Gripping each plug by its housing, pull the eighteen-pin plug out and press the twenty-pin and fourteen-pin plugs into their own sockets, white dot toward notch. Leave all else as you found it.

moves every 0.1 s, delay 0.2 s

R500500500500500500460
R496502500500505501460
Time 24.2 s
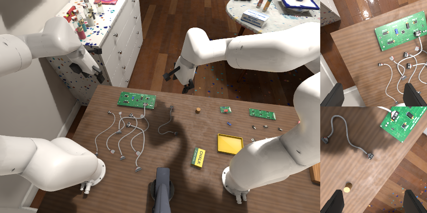C556 R525655386488599500457495590089e578560297 L421644388514599504587490452089e407560281

R490506499499513502460
R486509497498518503460
R485510497498519504460
R486509498499519504464
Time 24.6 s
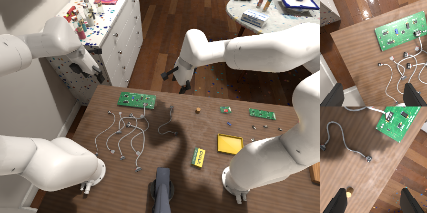C556 R522657386486599500469496595078e578560298 L421644388514599504587490452089e407560281

R485509498499519504500
R485508498500519504500
R485509497500519504500
R485510497500519503500
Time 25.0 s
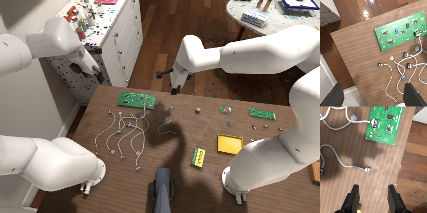C556 R516661385481598503497496600042e577560299 L421644388514599504587490452089e407560281

R485509499501519504500
R485509498501519504500
R486509498501520504500
R486509498501519504500
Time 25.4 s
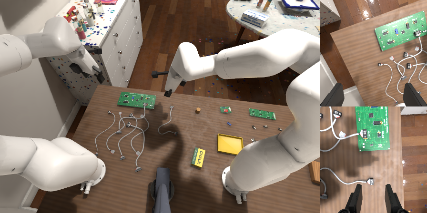C556 R510665384477597509525497597038e576561300 L421644388514599504587490452089e407560281

R486510498502519504500
R486509499502519503500
R485509498502519503500
R485508499503519503500
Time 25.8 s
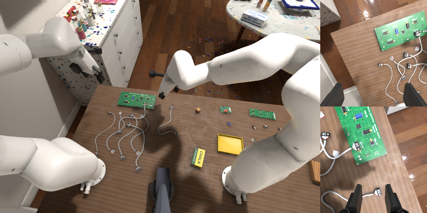C556 R504669384476596517552498586037e574561301 L421644388514599504587490452089e407560282

R486509498503519503500
R486509498503520503500
R486509498503519503500
R486509499503519503500
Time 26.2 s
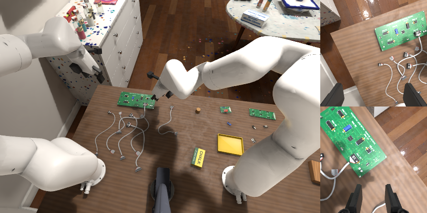C556 R497672383478594527574498567037e571562303 L421644388514599504587490452089e407560281

R486509499503520503500
R486509498503519502500
R486508499504519502500
R486508498504520502500
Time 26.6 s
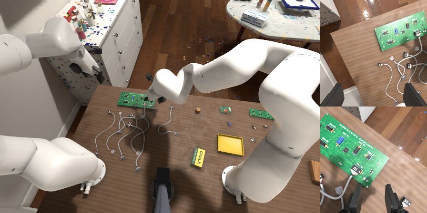C556 R491677382484592536590499544038e565564305 L421644388514599504587490452089e407560282

R486508498503520501500
R485507499504520501500
R487508498504519501500
R486508497504519500500
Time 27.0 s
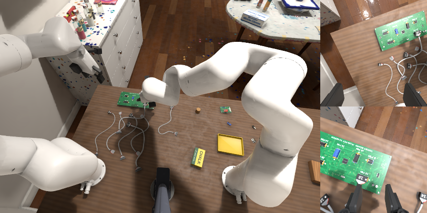C556 R485680382493590544599499516037e557567304 L421644388514599504587490452089e407560282

R486507498504519500500
R489505498503515500500
R495503498
hold
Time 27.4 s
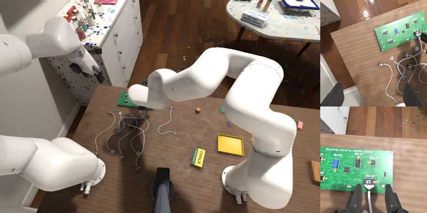C556 R480683381504587549600500492038e548571303 L421644388514599504587490452089e407560282

R500500500
hold
R500503505
R499508512
R499511515
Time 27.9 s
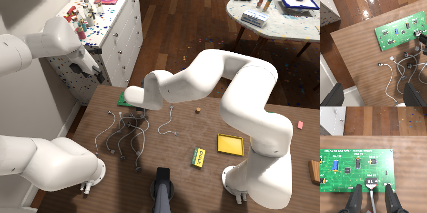C556 R479684381507587550599500485037e546573303 L421644388514599504587490452089e407560281

R498511511
R498510507
R500511504
R501508502
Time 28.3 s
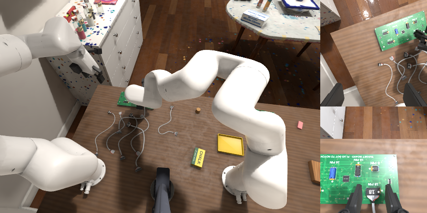C556 R479687385508587549599500485038e543576306 L421644388514599504587490452089e407560281

R500503500
hold
hold
R500500500500500500463
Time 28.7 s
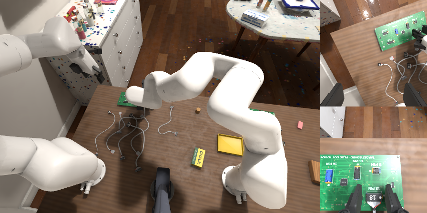C556 R478690387507587550599500486037e541577307 L421644388514599504587490452089e407560281

hold
hold
hold
hold
hold
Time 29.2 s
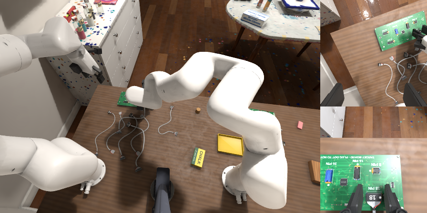C556 R478691386507587550599500486035e541577307 L421644388514599504587490452089e407560281

hold
hold
hold
hold
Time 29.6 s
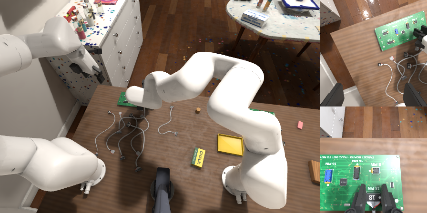C556 R478691386508587550599500485025e541577307 L421644388514599504587490452089e407560282

R499499500
R499497501
R499496501
R499495501
R498494501
R498493502
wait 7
R498491502
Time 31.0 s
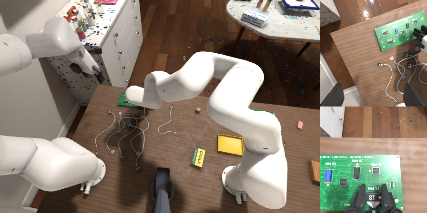C556 R478691386508587549599499485025e541577307 L421644388514599504587490452089e407560281

hold
hold
hold
hold
hold
hold
hold
hold
hold
hold
hold
hold
hold
hold
hold
hold
hold
hold
hold
hold
hold
hold
hold
hold
hold
hold
hold
hold
hold
hold
hold
hold
hold
hold
hold
hold
hold
hold
hold
hold
hold
hold
hold
hold
hold
hold
hold
hold
hold
hold
hold
hold
hold
hold
hold
hold
hold
hold
hold
hold
hold
hold
hold
hold
hold
hold
hold
hold
hold
hold
hold
hold
hold
hold
hold
hold
hold
hold
hold
hold
hold
hold
hold
hold
hold
hold
hold
hold
hold
hold
hold
hold
hold
hold
hold
hold
hold
hold
hold
hold
hold
hold
hold
hold
hold
hold
hold
hold
hold
hold
hold
hold
hold
hold
hold
hold
hold
hold
hold
hold
hold
hold
hold
hold
hold
hold
hold
hold
hold
hold
hold
hold
hold
hold
hold
hold
hold
hold
hold
hold
hold
hold
hold
hold
hold
hold
hold
hold
hold
hold
hold
hold
hold
hold
hold
hold
hold
hold
hold
hold
hold
hold
hold
hold
hold
hold
hold
hold
hold
hold
hold
hold
hold
hold
hold
hold
hold
hold
hold
hold
hold
hold
hold
hold
hold
R498491502
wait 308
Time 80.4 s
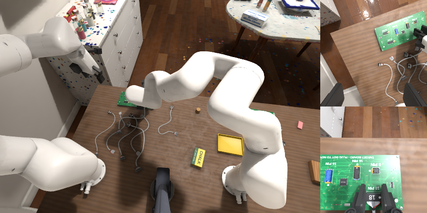C556 R478690386508587549599499486025e541577307 L421644388514599504587490452089e407560281

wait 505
R498492502
hold
hold
hold
hold
hold
hold
hold
hold
hold
hold
hold
hold
hold
hold
hold
hold
hold
hold
hold
hold
hold
hold
hold
hold
hold
hold
hold
hold
hold
hold
hold
hold
hold
hold
hold
hold
hold
hold
hold
hold
hold
hold
hold
hold
hold
hold
hold
hold
hold
hold
hold
hold
hold
hold
hold
hold
hold
hold
hold
hold
hold
hold
hold
hold
hold
hold
hold
hold
hold
hold
hold
hold
hold
hold
hold
hold
hold
hold
hold
hold
hold
hold
hold
hold
hold
hold
hold
hold
hold
hold
hold
hold
hold
hold
hold
hold
hold
hold
hold
hold
hold
hold
hold
hold
hold
hold
hold
hold
hold
hold
hold
hold
hold
hold
hold
hold
hold
hold
hold
hold
hold
hold
hold
hold
hold
hold
hold
hold
hold
hold
hold
hold
hold
hold
hold
hold
hold
hold
hold
hold
hold
hold
hold
hold
hold
hold
hold
hold
hold
hold
hold
hold
hold
hold
hold
hold
hold
hold
hold
hold
hold
hold
hold
hold
hold
hold
hold
hold
hold
hold
hold
hold
hold
hold
hold
hold
hold
hold
hold
hold
hold
hold
hold
hold
hold
hold
hold
hold
hold
hold
hold
hold
hold
hold
hold
hold
hold
hold
hold
hold
hold
hold
hold
hold
hold
hold
hold
hold
hold
hold
hold
hold
hold
hold
hold
hold
hold
hold
hold
hold
hold
hold
hold
hold
hold
hold
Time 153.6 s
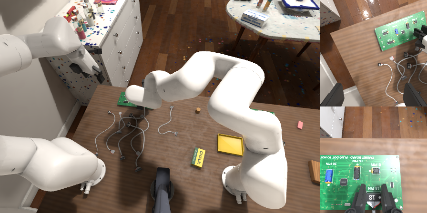C556 R478690387508587549599499486025e541577307 L421644388514599504587490452089e407560281

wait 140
R498492501
hold
hold
hold
hold
hold
hold
hold
hold
hold
hold
hold
hold
hold
hold
hold
hold
hold
hold
hold
hold
hold
hold
hold
hold
hold
hold
hold
hold
hold
hold
hold
hold
hold
hold
hold
hold
hold
hold
hold
hold
hold
hold
hold
hold
hold
hold
hold
hold
hold
hold
hold
hold
hold
hold
hold
hold
hold
hold
hold
hold
hold
hold
hold
hold
hold
hold
hold
hold
hold
hold
hold
hold
hold
hold
hold
hold
hold
hold
hold
hold
hold
hold
hold
hold
hold
hold
hold
hold
hold
hold
hold
hold
hold
hold
hold
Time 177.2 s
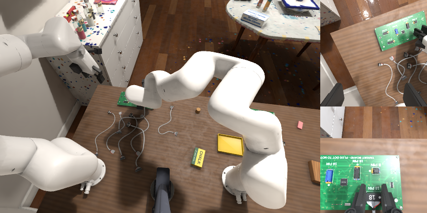C556 R478690387508587549599499486025e541577307 L421644388514599504587490452089e407560281

hold
hold
hold
hold
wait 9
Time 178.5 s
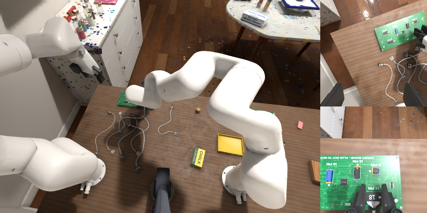C556 R478690387508587549599499486025e542577307 L421644388514599504587490452089e407560281

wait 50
R498493501
hold
hold
hold
hold
hold
hold
hold
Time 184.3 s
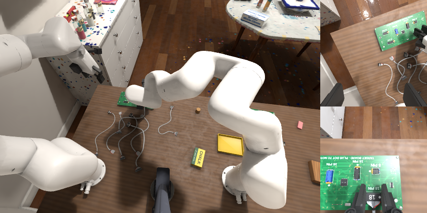C556 R478690387508587549599499485025e542577307 L421644388514599504587490452089e407560281

hold
hold
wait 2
R498493501
hold
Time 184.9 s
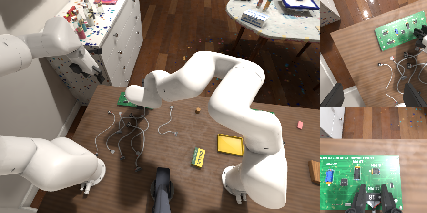C556 R478690387508587549599499486025e542577307 L421644388514599504587490452089e407560281

hold
hold
R501504497
hold
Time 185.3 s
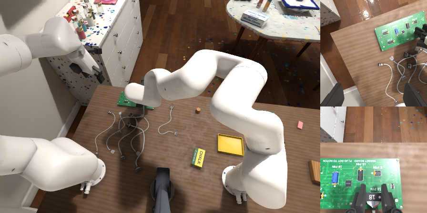C556 R478687388507586550599501485025e542576306 L421644388514599504587490452089e407560281

hold
R509496491500507500500
R518491483500514500500
R520490479500516500500
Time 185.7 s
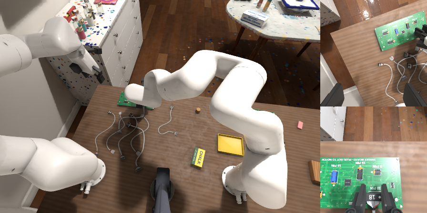C556 R478687387508587550599500484025e542576306 L421644388514599504587490452089e407560281

R523496479499517499500
R522502478500516499500
R520506479500514500500
R517512483500512499500
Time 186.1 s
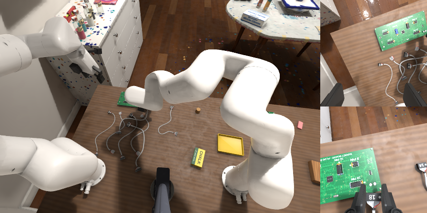C556 R487684378519587546592501462025e546572301 L421644388514599504587490452089e407560282

R513513489500509499500
R508514492499506500500
R505513496500503500500
R501510499500501500500
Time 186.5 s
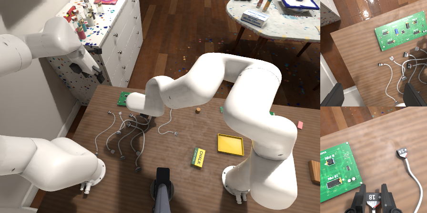C556 R493689372526586543585500448025e546571299 L421644388514599504587490452089e407560282

R500507499
R499503500
R500501500
hold
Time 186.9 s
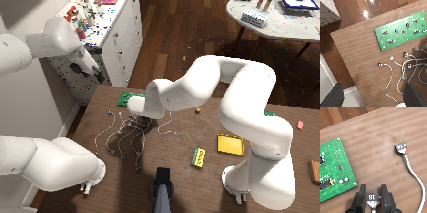C556 R494693371527587542585500447025e544573300 L421644388514599504587490452089e407560281

R500500500
R500500500500500500510
R500500500500500500509
hold
hold
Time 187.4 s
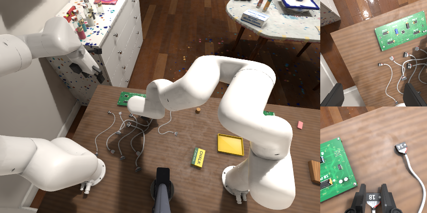C556 R494693371527587542585500447025e544573300 L421644388514599504587490452089e407560281

hold
hold
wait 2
R503486501 L505508496501492500460
R508473502500500500540 L511517491501485500460
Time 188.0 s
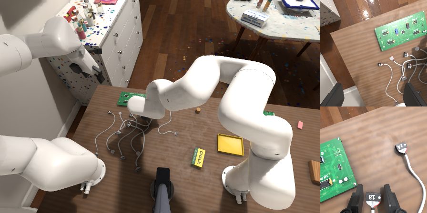C556 R494693371527587542585500447034e544573300 L421644388514599504587490452089e407560282

R516468505500500501540 L514522488501482501460
R528475505499501499540 L513520490502481501460
R536476509500501500540 L513520489502482501460
R542478511500500500540 L513521489502482501465
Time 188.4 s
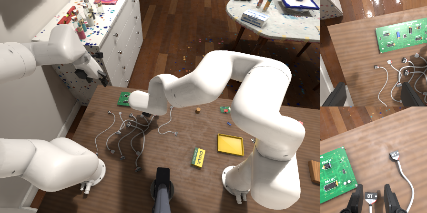C556 R498684372526587542585500447037e551568298 L424650386512599508594491468079e407560279

R550484512500500499537 L512521489502481501500
R549486511500500500500 L512521489501481501500
R550486511 L513519489502482501500
R551486512 L514519488502482501500
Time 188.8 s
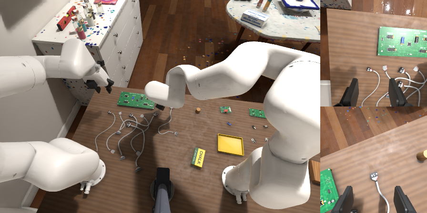C556 R513676375527587542584500446065e565562295 L429658382508599512599493491049e409560275

R549486512 L514518488501482501500
R551486512 L514517487501481502500
R550487511 L514515485501482502500
R551487512e532500488 L515514484501482502500
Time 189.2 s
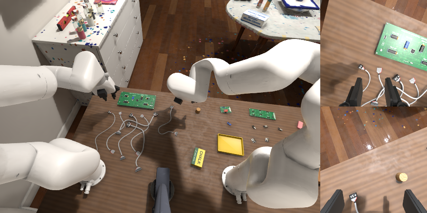C556 R533670380526587543585500447089e580559291 L435666377503599516598494519036e412560275

R551486512 L516512484501481501500
R545487511 L516511483501481501500
R529492507 L516511482500482502500
L516511482500482502500
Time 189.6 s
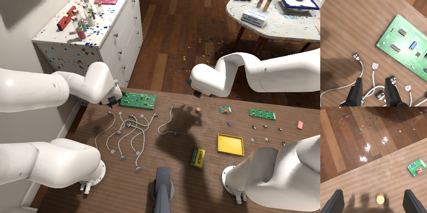C556 R558664386526587542585500447089e593558286 L442673370495599517588496548036e416560274

L516512482500482501500
R500500500 L515512483500482501500
L515513483500481502500
L515513484500481502500
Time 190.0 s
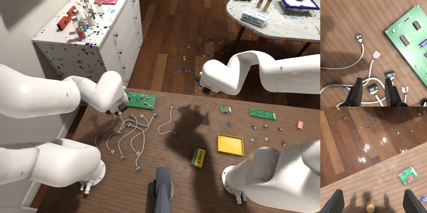C556 R565662387527587542584500446089e597559284 L449677362489598515572498569036e419560274

L515515485500482501500
L513516487499483501500
L508511491499489500500
hold
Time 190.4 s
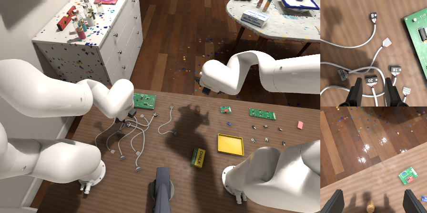C556 R565662387527587542584500446089e597559284 L455683355482598511550499586036e423559278

hold
L500500500
L499502500
L498507500
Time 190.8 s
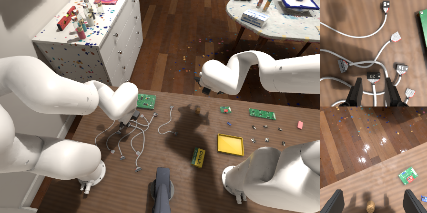C556 R565662387527587542584500446089e597559284 L457686353481598509542500591036e424559281

L496513501
L496514502
L497513501
L499510500
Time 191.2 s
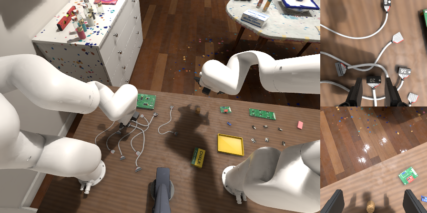C556 R565662387527587542584500446089e597559284 L456690353481598508542500591036e425558284

L499509500
L500505500
hold
hold
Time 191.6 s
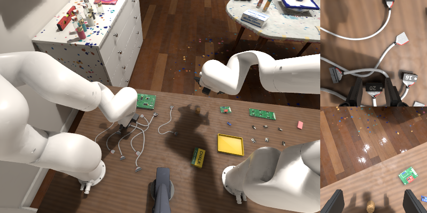C556 R565662387527587542584500446089e597559284 L455694354481598508542500591036e427558290

L500500500500501500464
hold
hold
hold
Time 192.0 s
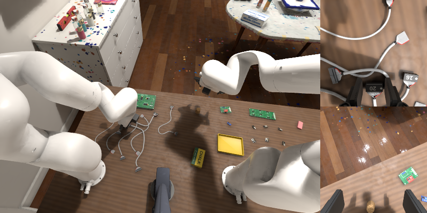C556 R565662387527587542584500446089e597559284 L456694353482598509542500591034e427558291

hold
hold
hold
hold
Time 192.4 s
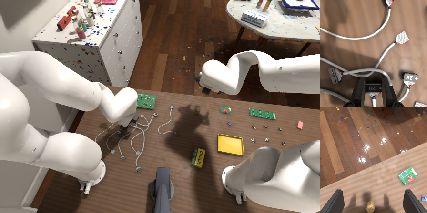C556 R565662387527587542584500446089e597559284 L455694353482598509542500591027e427558291

L500488501
L499476502500501501500
L500471504500504500500
L499475505500507500500
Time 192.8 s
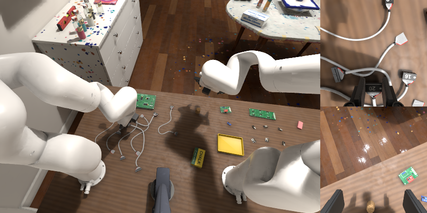C556 R565662387527587542584500446089e597559284 L455691354482598509543499590027e426558288

L499479508500511500500
L498483511499514500500
L497487515499517500500
L497490517500518500500
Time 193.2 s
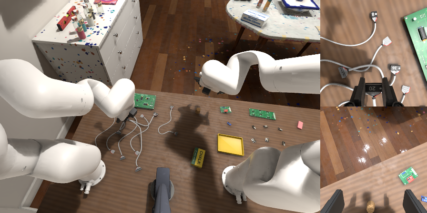C556 R565662387527587542584500446089e597559284 L455681356483598512554500584027e423559276

L497495518500518500500
L496498519500518500500
L495499520500518500500
L496499521501519499500
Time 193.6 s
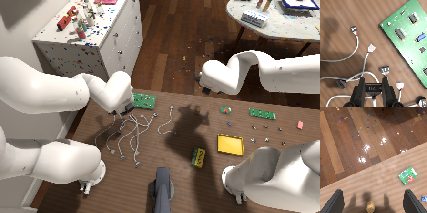C556 R565662387527587542584500446089e597559284 L454677363486598514574500567027e421559277

L496500520500519499500
L496500520500518500500
L497500521500518500500
L496501520500518500500
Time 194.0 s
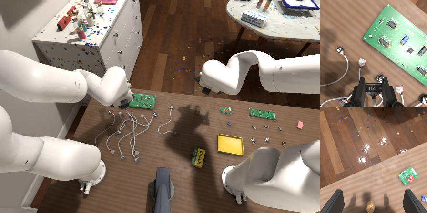C556 R565662387527587542584500446089e597559284 L452677372492598517590500544027e421558283

L496503520500519500500
L496504519500519500500
L496507517500518500500
L497509516500518499500
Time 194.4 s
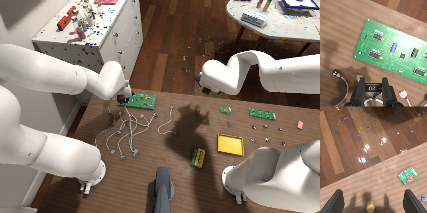C556 R565662387527587542584500446089e597559284 L450678381496598519598500518027e422558290

L498512516500518499500
L497512515500517500500
L498508509501511500500
hold
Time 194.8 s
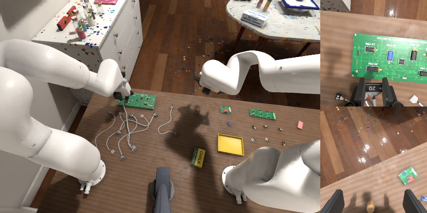C556 R565662387527587542584500446089e597559284 L449682388502598518600500491027e423558299

hold
hold
hold
L500506502
L501512504501501500500
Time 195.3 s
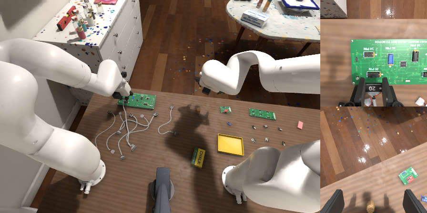C556 R565662387527587542584500446089e597559284 L449683389503598519599500485027e424559303

L501513503
L500509503501501500500
L500506502
L500505500
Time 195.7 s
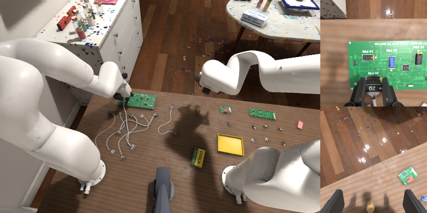C556 R565662387527587542584500446089e597559284 L449687390503598519599500484027e425559307

L500503500
hold
L500500500
hold
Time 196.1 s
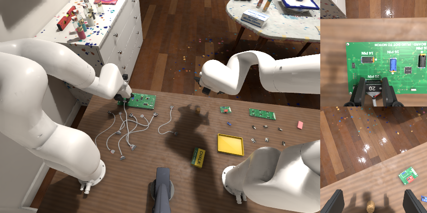C556 R565662387527587542584500446089e597559284 L449689391503598520599500484027e425560309

hold
L500501500
L500502500
L500503499
hold
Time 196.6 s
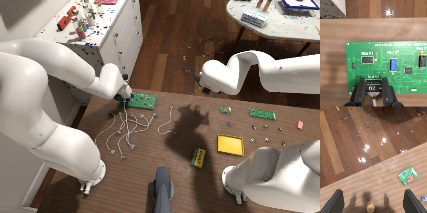C556 R565662387527587542584500446089e597559284 L449689391504598520599500484027e425560309

L500503499
L500503499
hold
hold
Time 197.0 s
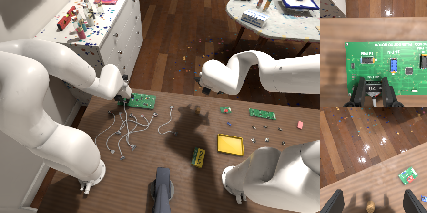C556 R565662387527587542584500446089e597559284 L449690391503598520599500484027e426560310

hold
L500501499
L500500500500500500510
L500500500500500500508
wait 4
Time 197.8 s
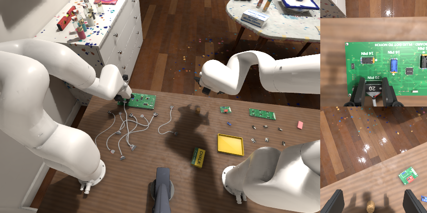C556 R565662387527587542584500446089e597559284 L449690391503598520599500484027e426560310

hold
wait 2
L500496500
L500494500499500500500
L500495501493500501500
